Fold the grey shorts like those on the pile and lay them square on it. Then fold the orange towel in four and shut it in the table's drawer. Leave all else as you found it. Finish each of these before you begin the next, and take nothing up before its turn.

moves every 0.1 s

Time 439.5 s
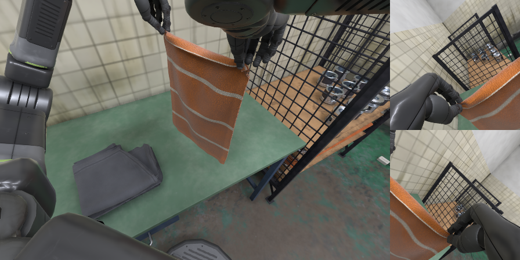C549 R523540333517594529547466582000t516539625i522553626m505551624r488547621l472549609e579499274 L477539376526594522428534439000t516460624i522446626m505445627r487453622l472451609e404559323 E520549

hold
hold
hold
hold
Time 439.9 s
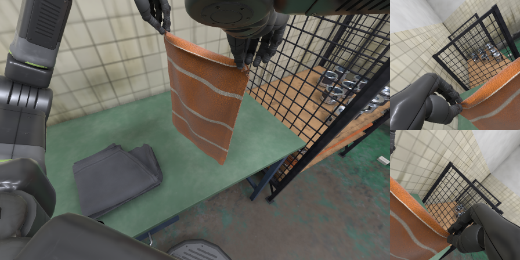C549 R523540333517594529547466582000t516539625i522553626m505551624r488547621l472549609e579499274 L477539376526594522428534439000t516460624i522446626m505445627r487453622l472451609e404559323 E520549

hold
hold
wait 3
R503499501501500499500 L503499501
R507500504 L506499504500500499500
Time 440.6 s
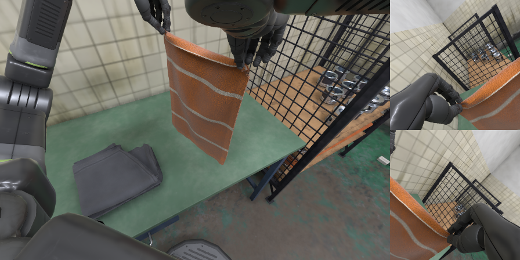C549 R523539333517594530547466582000t516539625i522553626m505551624r488547621l472549609e579499274 L478539377526594522428534439000t516460624i522446626m505445627r487453622l472451609e405559323 E520549

R511500509 L511500508501500499500
R515501512501500500500 L514500512501500499500
R516501514502500499500 L515501514501500499500
R516501513 L515501514501500499500
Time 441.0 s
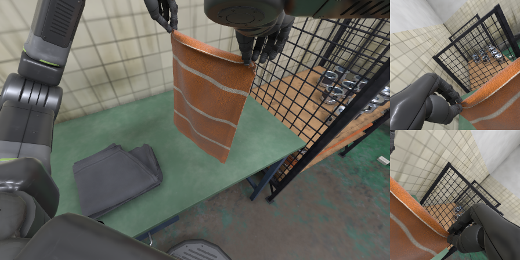C549 R528540338518593531546464581000t516539625i522553626m505551624r488547621l472549609e582501274 L482540382527594523429535440000t516460624i522446626m505445627r487453622l472451609e409560325 E520549

R515500513502500499500 L515500513502499499500
R515500512 L514500512502499499500
R515500513502500499500 L515500512501500498500
R515501513 L515500513501500498500
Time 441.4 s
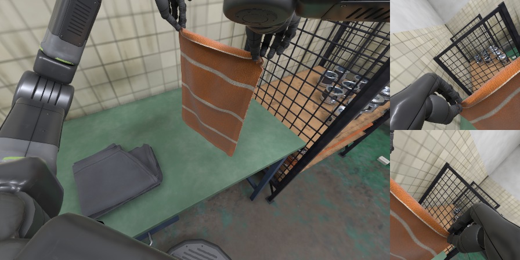C549 R533541343519593532546463581000t516539625i522553626m505551624r488547621l472549609e585503274 L487541387528593524429537440000t516460624i522446626m505445627r487453622l472451609e414560328 E520549

R515501513502499499500e506503499 L516500514502500499500
R515501513 L515501514502500499500
R515500513502500499500 L515501513
R515501513502500499500 L515500512501500498500
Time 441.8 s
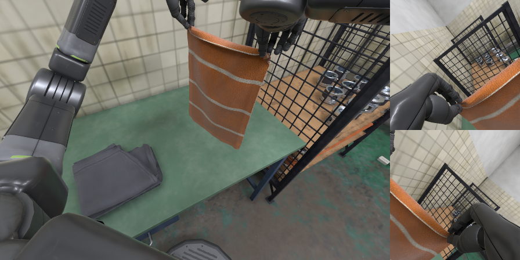C549 R540542350520592534545460580000t516539625i522553626m505551624r488547621l472549609e588505274 L494542394530592525430539440000t516460624i522446626m505445627r487453622l472451609e420560330 E520549

R515500513502500499500 L515500513
R515501513 L515501513502500499500
R515501513502500499500 L515500513502500499500
R516501513 L515500513
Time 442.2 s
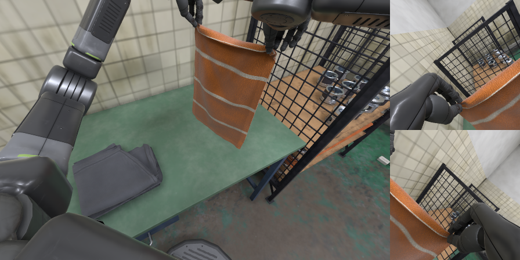C549 R545542357521591536545458579000t516539625i522553626m505551624r488547621l472549609e590507274 L500542400532591527431542441000t516460624i522446626m505445627r487453622l472451609e426559332 E520549

R515501513e504504500 L515500513501500499500
R515501513502500500500e503504501 L515501513501499499500
R515500513e503504501 L515501513502499499500
R515501513502500499500 L515500513502500498500
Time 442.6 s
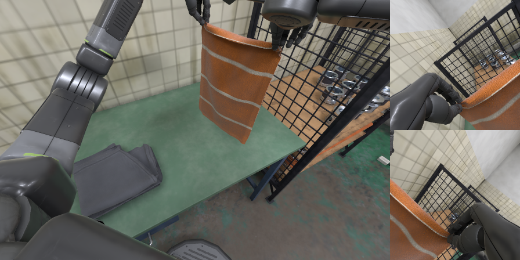C549 R551543363521590538544456578000t516539625i522553626m505551624r488547621l472549609e592509274 L506543406533590528432543441000t516459624i522446626m505445627r487453622l472451609e433558334 E520549

R515501513 L515501513
R515501513502500499500 L514501513501500499500
R513500510 L511500510501500499500
R509500506 L508499506
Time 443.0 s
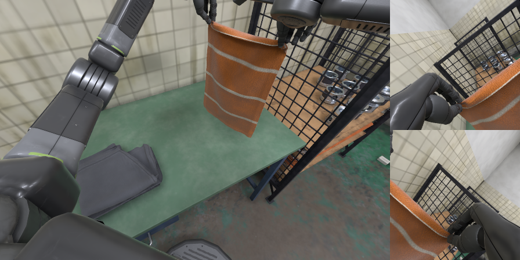C549 R557544369523589539544455577000t516539625i522553626m505551624r488547621l472549609e593512275 L511544412534589529432545442000t516459624i522446626m505445627r487453622l472451609e439557335 E520549

R504499502 L505498502
hold
hold
L500499498501500500500
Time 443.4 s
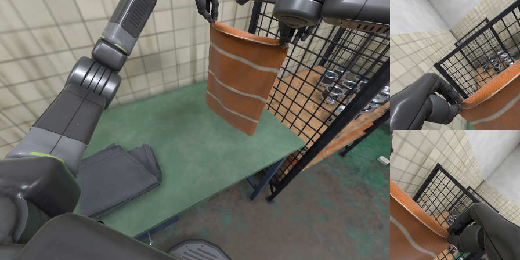C549 R558544370523589540544454577000t516539625i522553626m505551624r488547621l472549609e594512275 L512544413535589529432545442000t516459624i522446626m505445627r487453622l472451609e440556335 E520549

hold
hold
hold
hold
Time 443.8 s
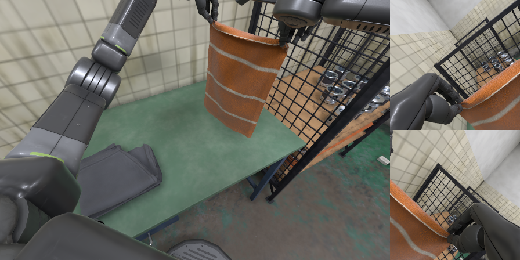C549 R558544370523589540544454577000t516539625i522553626m505551624r488547621l472549609e594512275 L512544413535589530432546443000t516459624i522446626m505445627r487453622l472451609e440556335 E520549

R500499498 L500499498
R500503497 L500502497
R499508497 L499507497
R498514496499500500500 L498514495499500501500
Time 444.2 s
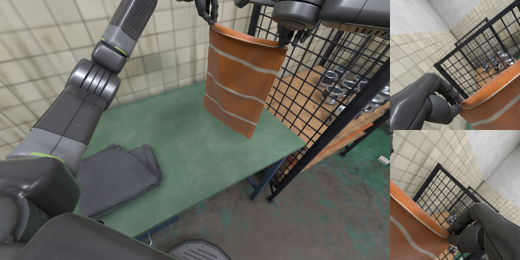C549 R558546369523589540544454577000t516539625i522553626m505551624r488547621l472549609e594513276 L512546413535589530432546443000t516459624i522446626m505445627r487453622l472451609e439558335 E520549

R497519494499500501500 L497519494
R495521493499500501500e501506503 L496521493499500501500
R495521492499500501500e500505503 L495520492499500501500
R493519490498500501500 L493518490498500502500
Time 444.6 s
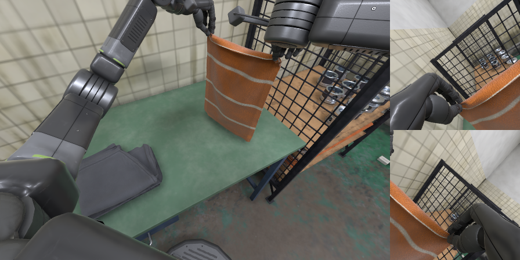C549 R556554367522590538544456578000t516539625i522553626m505551624r488547621l472549609e594515277 L510554411533590528432544442000t516459624i522446626m505445627r487453622l472451609e435564334 E520549

R492518488497500501500 L492517488498500502500
R490516487497500501500 L490516487498500502500
R489516487497500502500 L489515486498500502500
R489515487 L489515486498500502500
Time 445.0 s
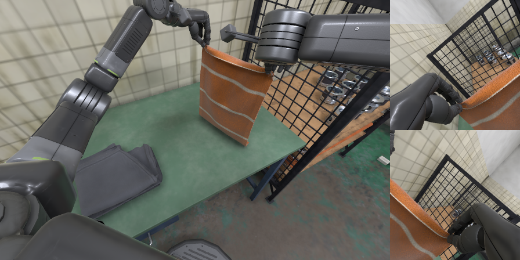C549 R552562363520592535545460580000t516539625i522553626m505551624r488547621l472549609e594517278 L506561406531592526431540440000t516459624i522446626m505445627r487453622l472451609e429568332 E520549

R489515486498500501500 L489515486499501502500e483507494
R489515486498500501500 L489514486499500502500
R489515486498500501500 L488514486499500502500
R488515486498500501500e495502504 L489515486
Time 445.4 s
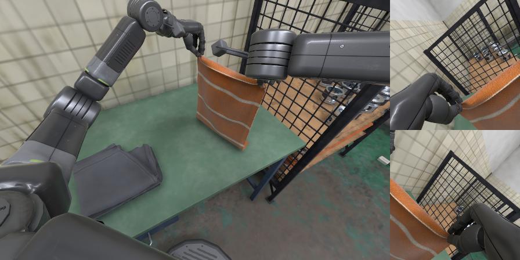C549 R547568358519593532546463581000t516539625i522553626m505551624r488547621l472549609e593520280 L501568401528593524430537440000t516460624i522446626m505445627r487453622l472451609e422572329 E520549

R489515486 L489515486499500501500
R488514486499500501500 L489515486498500502500
R489515486498500501500 L489514486
R490515486497500501500 L489514487498500502500
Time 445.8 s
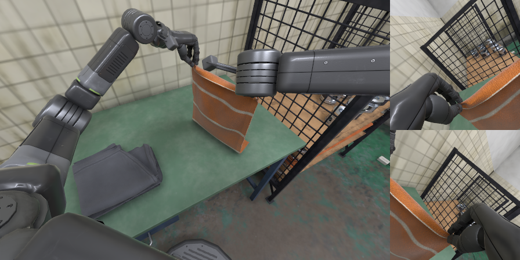C549 R542574353518593531546464581000t516539625i522553626m505551624r488547621l472549609e591521282 L497574397527594523429535439000t516460624i522446626m505445627r487453622l472451609e416575325 E520549

R490515487497500502500 L490515486498500502500
R489515487497500502500 L490515486498501503500
R489515487497500502500 L489515487498501503500
R489515487498500502500 L489515487497500503500
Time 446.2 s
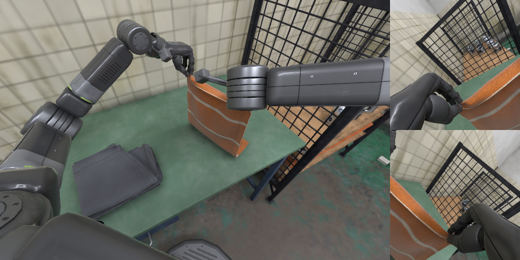C549 R537581348515595526547470583000t516539625i522553626m505551624r488547621l472549609e589524284 L492581391524595520427531439000t516460624i522446626m505445627r487453622l472451609e410578321 E520549

R489516486498500502500e492505506 L489515486497500503500
R489515486497500501500 L490514486498500502500
R490515487497500501500 L489515486498500502500
R489516486497500502500 L489515486498500502500
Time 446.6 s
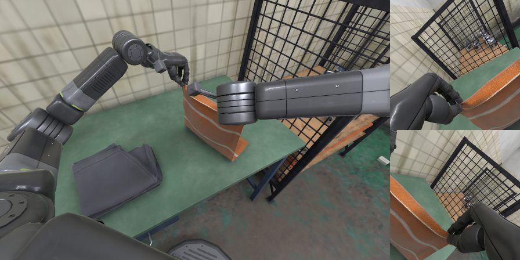C549 R533588343514596523548473584000t516539625i522553626m505551624r488547621l472549609e586527287 L488587386521596517427527437000t516460624i522446626m505445627r487453622l472451609e404579317 E520549

R489515486497500502500 L489515487498500503500
R489515487 L490514487498500503500
R489515487498500501500 L490515487
R489516486497500501500 L489515486498500502500
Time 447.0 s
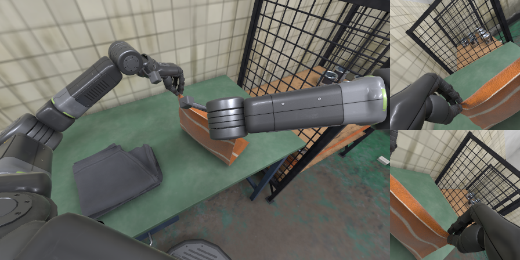C549 R527595338512597520548477585000t516539625i522553626m505551624r488547621l472549609e584531289 L482595381517597514426522437000t516460624i522446626m505445627r487453622l472451609e399580313 E520549

R489515486497500502500 L489515486498500502500
R489515487e491506505 L489514487498500502500
R490515487498500501500 L489515487498500502500
R489515487498500501500 L489515486498500503500
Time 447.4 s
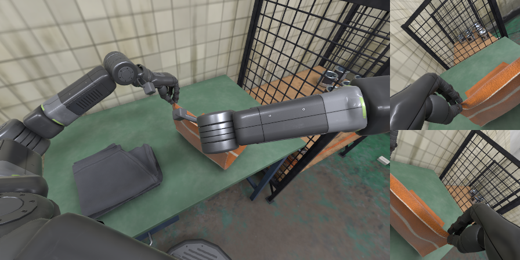C549 R523602333510598516549481585000t516539625i522553626m505551624r488547621l472549609e580534291 L477601376515598512425519436000t516460624i522446626m505445627r487453622l472451609e394579308 E520549

R489515486498500502500 L489515486
R489515486498500502500 L490515486499501502500
R490514487498500501500 L490514487498500502500
R492512489498500501500 L492511489
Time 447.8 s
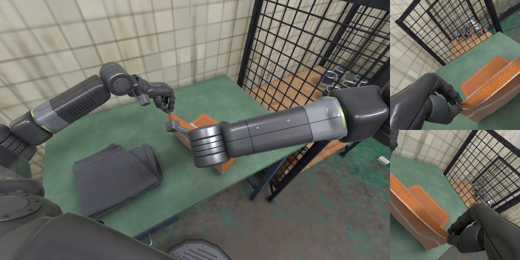C549 R519607328508599514549484586000t516539625i522553626m505551624r488547621l472549609e577538294 L473607371512599510425516436000t516460624i522446626m505445627r487453622l472451609e389578303 E520549

R494508492 L494508492499500501500
hold
R500500498 L500500498
R501499499
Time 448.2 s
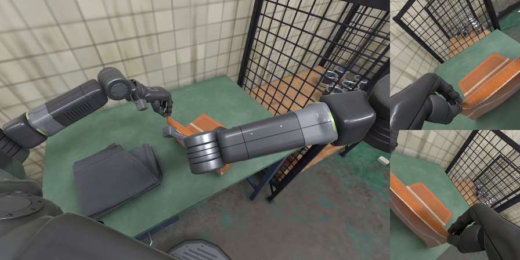C549 R516611326507599512549486586000t516539625i522553626m505551624r488547621l472549609e575540294 L471610369511599509425514436000t516460624i522446626m505445627r487453622l472451609e388577302 E520549

hold
hold
hold
hold
R501499499
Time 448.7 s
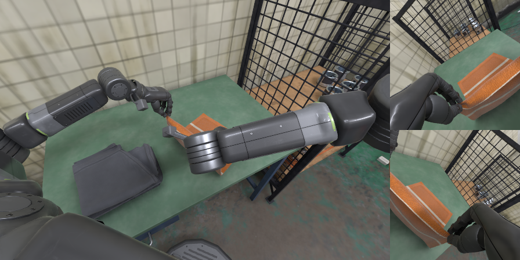C549 R516611326507599512549486586000t516539625i522553626m505551624r488547621l472549609e575540294 L471610369511599509425514436000t516460624i522446626m505445627r487453622l472451609e387577302 E520549

R503500502 L503499502
R505501505 L505501505
R509504509 L509504510
R512506513 L511506513501500501500
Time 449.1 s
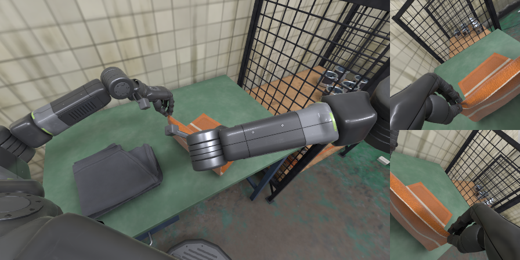C549 R518612328507599512549486586000t516539625i522553626m505551624r488547621l472549609e577541294 L473611371511599509425514436000t516460624i522446626m505445627r487453622l472451609e390579304 E520549

R513508515 L512508515
R512509514e504503499 L512508515
R511510513e505504499 L511510514
R511511512500500500500e505505499 L511511513
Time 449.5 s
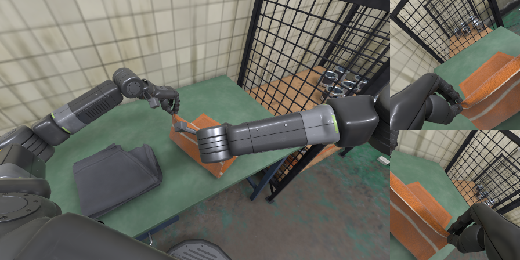C549 R522615334507599512549486586000t516539625i522553626m505551624r488547621l472549609e579543293 L477615377510599509425514436000t516460624i522446626m505445627r487453622l472451609e396584308 E520549

R511513511e505506499 L510513511
R510513511 L510513511
R510513511 L510513511
R511514511 L511513512
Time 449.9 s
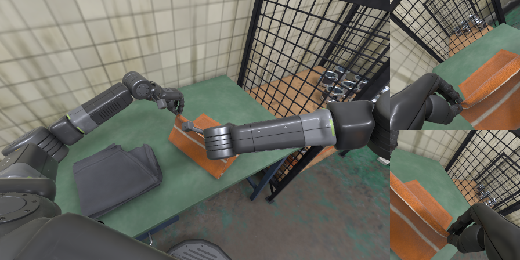C549 R526621339507599512549486586000t516539625i522553626m505551624r488547621l472549609e581546293 L481621382510599509425514436000t516460624i522446626m505445627r487453622l472451609e402588311 E520549

R511514511 L511513511
R511514511 L511513511
R510514511 L510514510
R510514510 L510513511
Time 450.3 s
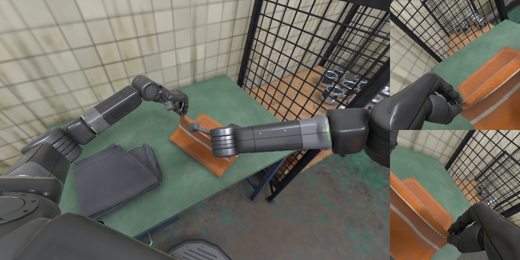C549 R531628345507599512549486586000t516539625i522553626m505551624r488547621l472549609e582550292 L485628388510599509425514436000t516460624i522446626m505445627r487453622l472451609e408591313 E520549

R510513511 L510513511
R510514511 L511513511
R511514511e505519497 L511514510
R511514510 L510514510
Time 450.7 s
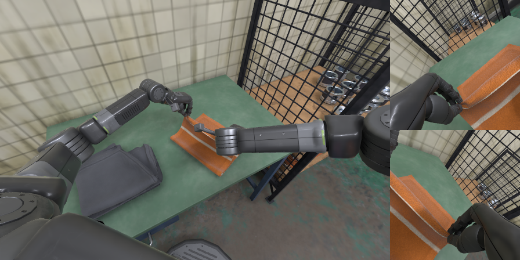C549 R535634350507599512549486586000t516539625i522553626m505551624r488547621l472549609e584555292 L489634393510599509425514436000t516460624i522446626m505445627r487453622l472451609e415594315 E520549

R512514510 L510513510501500500500
R511513510501500500500 L511513511
R510514510 L510513511501500499500
R510513511501500500500 L510514511
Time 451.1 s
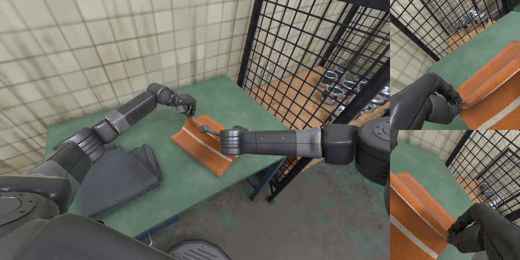C549 R539640354507599512549486586000t516539625i522553626m505551624r488547621l472549609e584560291 L493640398511599510425515436000t516460624i522446626m505445627r487453622l472451609e422596317 E520549

R511514511501500500500 L511514510
R511513511e500514498 L512513511501500500500
R511513511501500499500e501518496 L511512511
R512513511501500499500e499519497 L511512511501500499500
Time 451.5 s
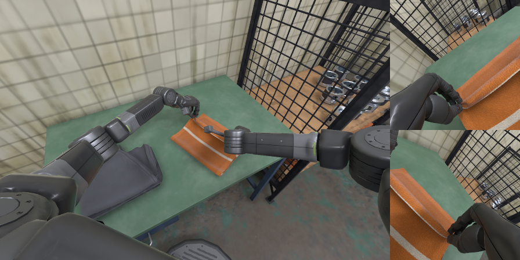C549 R543646359508599513549485586000t516539625i522553626m505551624r488547621l472549609e584566290 L498646403511599510425515436000t516460624i522446626m505445627r487453622l472451609e430596319 E520549

R512512511e498513498 L511511511
R512511511502500500500e498508499 L511511511501500499500
R509509509 L509508509
R507506506 L507506506501500500500
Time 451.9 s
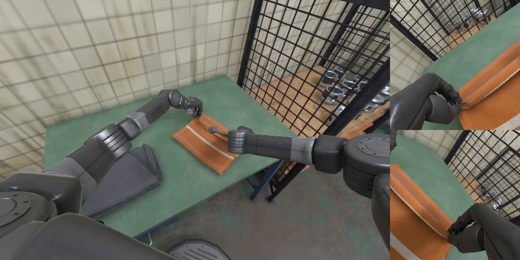C549 R547651364508599514549483586000t516539625i522553626m505551624r488547621l472549609e584570289 L501651407513599511425517436000t516460624i522446626m505445627r487453622l472451609e439596322 E520549

hold
hold
hold
R500499499
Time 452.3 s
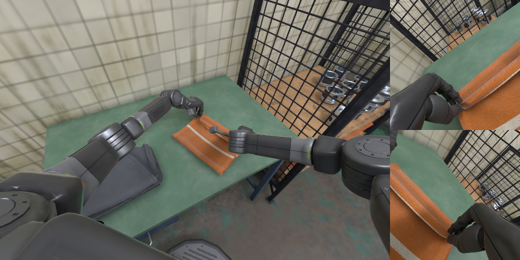C549 R548652365508599515549483586000t516539625i522553626m505551624r488547621l472549609e584570289 L502652409513599511425517436000t516460624i522446626m505445627r487453622l472451609e441596322 E520549

hold
hold
hold
R502500500 L502499500
R503501501501500499500 L503500502501500499500
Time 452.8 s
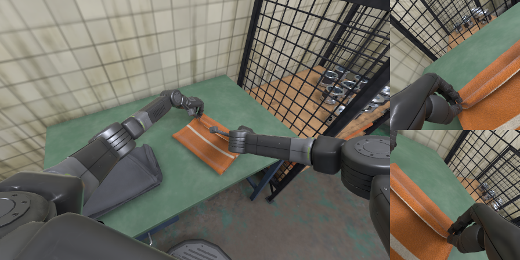C549 R548652366508599515549483586000t516539625i522553626m505551624r488547621l472549609e583571289 L503652409513599511425517436000t516460624i522446626m505445627r487453622l472451609e441596322 E520549

R505502504502500499500 L505502504502500498500
R506503505502500499500 L507503505502500498500
R507504506503500498500 L508504506502500498500
R507505506503500498500 L507504506502500498500
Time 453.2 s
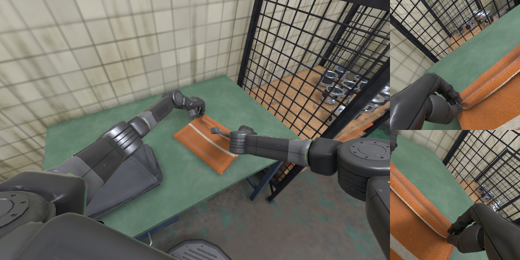C549 R551654368511598518548479585000t516539625i522553626m505551624r488547621l472549609e582572289 L505654412516598514425521437000t516460624i522446626m505445627r487453622l472451609e446595323 E520549

R507504506504500498500 L506504505503500497500
R507504505504500498500 L506503504503500497500
R505503503504500498500 L505503503503500497500
R504502502503500498500 L505501502502500498500
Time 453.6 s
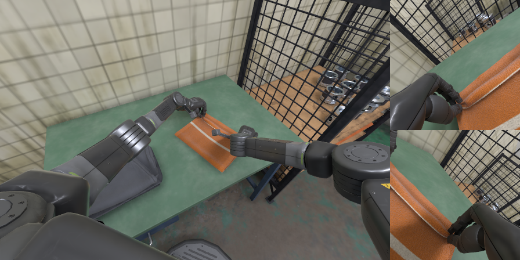C549 R553656371513596523548473584000t516539625i522553626m505551624r488547621l472549609e581575289 L507656414520596517426526438000t516459624i522446626m505445627r487453622l472451609e452594323 E520549

R503501501502500499500 L503500500502500499500
hold
hold
R500499498
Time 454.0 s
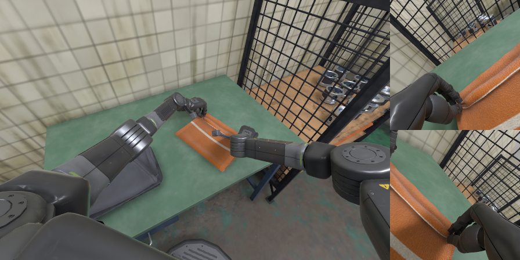C549 R553656371514596524548472584000t516539625i522553626m505551624r488547621l472549609e581575289 L508656415521596518426528438000t516459624i522446626m505445627r487453622l472451609e453594323 E520549

hold
L500499498
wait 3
Rt504536481i497477490m499494497r500502501l499502500 Lt504468483i497520490m500511493r500498500l500498500
Rt501517492i499493497m499505500r499511502l499508501 Lt501487493i498506496m499500496r500492500l498492501
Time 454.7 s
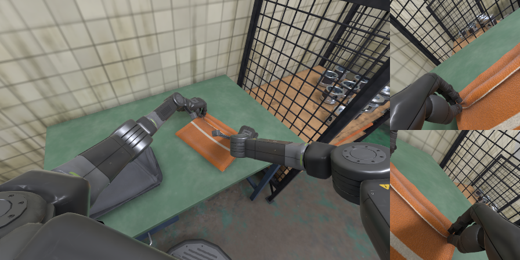C549 R553656371514596524548472583000t515539625i522553626m505551624r488548622l472550609e581575289 L508657415521596518426528438000t515459624i522446626m505445627r487452622l472450609e453594323 E520549

Rt500492499i499511499m499516501r499517501l499519501 L500498498t500510500i499489499m499489498r500482501l499481501
Rt500482500i499518500m500514501r500518500l500521500 Lt500519501i500484500m500485499r500481500l500480500
Rt502478500i499519498m500516501l501514499 Lt500522502i500483500m500485500
Rt501483500r501509499l501507499 Lt500515501i500489500m500492500r500491499
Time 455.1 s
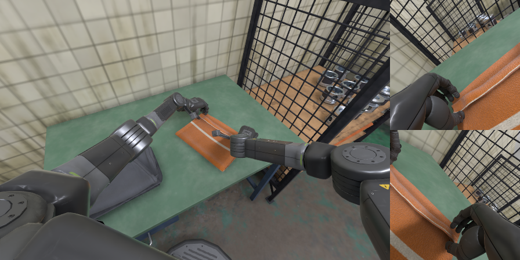C549 R553656371514596524548472583030t515523624i521570626m504568625r487567622l472570609e581575289 L508657415521596518426528438032t515476624i521429626m504429625r487433622l471429610e453594323 E520549

Rt500495500i500504499r500506499l501504499 Lt500506500i500497499m500498500r500494500l501496499
Li500501500r500496500
Rt499502501r500502500
Rl500501500
hold
Rt500501500
hold
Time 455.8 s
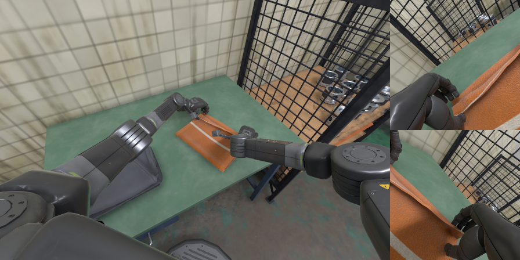C549 R553656371514596524548472584034t515522625i521572625m504571625r488572621l472574609e581575289 L508657415521596518426528438034t515478624i521429626m504428625r487428622l472426609e453594323 E520549

hold
Lt499500501
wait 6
L500498498500500499500
Rt500500499
L500498498t500500499
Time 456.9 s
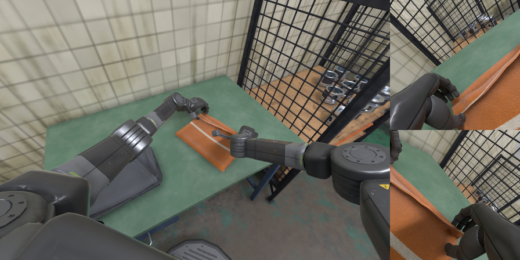C549 R553656371514596524548472583034t515523624i521572625m504571625r488572621l472574609e581575289 L508656415521596518427528438034t515478625i521429626m504428625r487428622l472426609e453594323 E520549

hold
hold
Rt500502500i500499500r500495500l500495500
Rt501507499i500497500m500499500
Rt501512498i500494499m500497499
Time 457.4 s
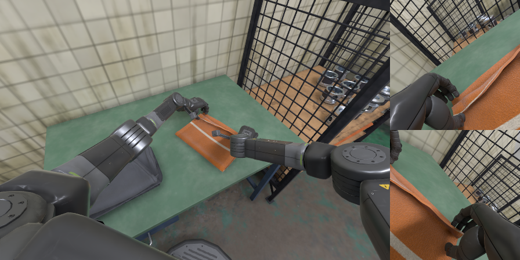C549 R553656371514596524548472584031t515525624i521571625m504571625r488569621l472571609e581575289 L508656415521596518427528438034t515478624i521429626m504428625r487428622l472426609e453594323 E520549

Rt501511498
Rt500505500m500497500r500498500l500498500
Rt499490502i500504501m500502501r500505500l500505500 Lt500500501
Ri500505501m500503501r500505500l500505500
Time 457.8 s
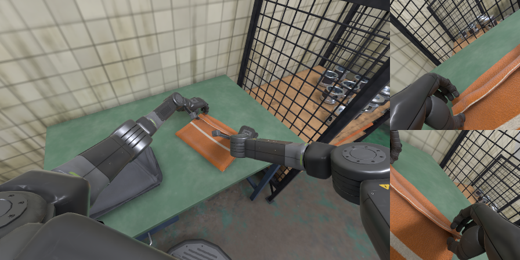C549 R553656371514596524548472584018t516534622i521566624m504568624r488567621l472569609e581575289 L508656415521596518427528438034t515478624i521429626m504428625r487428622l472426609e453594323 E520549

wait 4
Lt500501500
hold
hold
Lt500501499
hold
hold
hold
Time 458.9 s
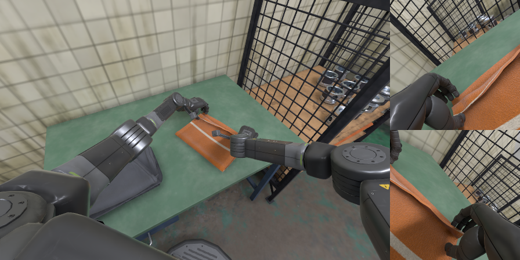C549 R553656371514596524548472583033t515523624i521571625m504571625r488572621l472574609e581575289 L508656415521596518427528438034t515478624i521429626m504428625r487428622l472426609e453594323 E520549

R501496500 L500496498500500501500
R501494500 L501494498
L500494498t500500501
hold
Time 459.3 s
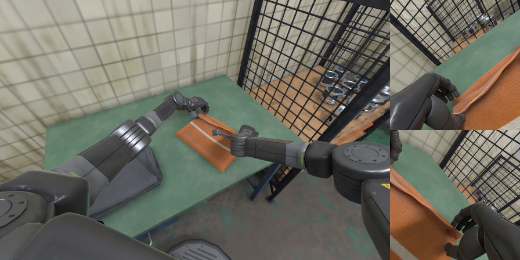C549 R553655371514596524548472584033t515523624i521571625m504571625r488572621l472574609e581575289 L508655415521596518427527438035t515478624i521429626m504428625r487428622l472426609e452594323 E520549

hold
Lt500499500
hold
hold
L501497498
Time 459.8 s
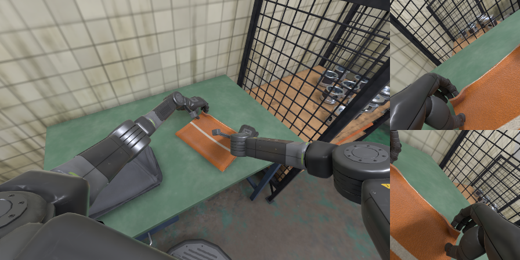C549 R553655371514596524548472584033t515523624i521571625m504571625r488572621l472574609e581575289 L508655415521596518426527438034t515478625i521429626m504428625r487428622l472426609e452595323 E520549

Re500499501 Le499501502
R500498499e502500502 Le495505502
Re504502502 Le493509502
Re505504501 Le491512502
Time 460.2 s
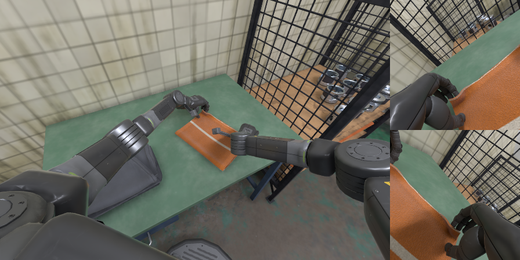C549 R553653371514596524547472584033t515523624i521571625m504571625r488572621l472574609e582573289 L508653415521596518426527438034t515478625i521429626m504428625r487428622l472426609e449594323 E520549

R501498499e506505501 L500497498e490514502
R501497499e507506502 Le489516503
Re508507502 Le489517503
Re508508502 L501497499e489517504
